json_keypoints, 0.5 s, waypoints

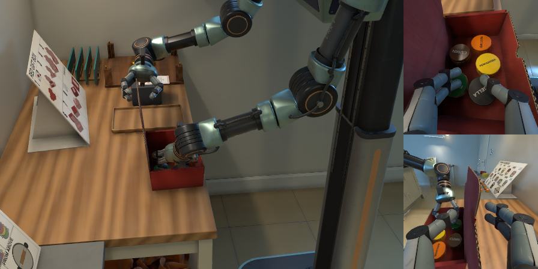R 535 -138 203, 12 97 -22, 99 -10 10, 50, tips 0 -34 145, 12 33 146, -12 33 147. L 457 -3 46, 12 -70 -70, -99 -1 -15, 32, tips 0 25 145, 12 -25 147, -12 -24 146. Base. Camera 571 1205 834, -14 -86 -50, -99 16 0
{"right": {"points": [520.6, -254.1, 229.0, 500.6, -134.4, 199.3, 569.5, -141.4, 206.1], "thumb": [0.0, -33.9, 145.3], "index": [11.5, 32.9, 146.5], "middle": [-11.5, 32.7, 146.7]}, "left": {"points": [442.6, 81.0, 130.8, 430.9, -3.3, 42.2, 482.5, -2.7, 50.1], "thumb": [0.0, 24.9, 145.4], "index": [11.5, -24.7, 147.0], "middle": [-11.5, -24.2, 146.5]}, "base": [0.0, 0.0, 0.000]}

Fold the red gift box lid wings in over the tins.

{"right": {"points": [518.4, -250.4, 232.5, 511.1, -134.0, 195.9, 554.1, -134.6, 215.8], "thumb": [0.0, -23.5, 144.4], "index": [11.5, 23.8, 145.6], "middle": [-11.5, 22.1, 145.8]}, "left": {"points": [440.3, 81.6, 121.7, 425.5, -1.5, 31.4, 484.0, -0.8, 40.6], "thumb": [0.0, 30.9, 147.4], "index": [11.5, -24.8, 146.9], "middle": [-11.5, -26.1, 147.5]}, "base": [0.0, -0.1, 0.000]}
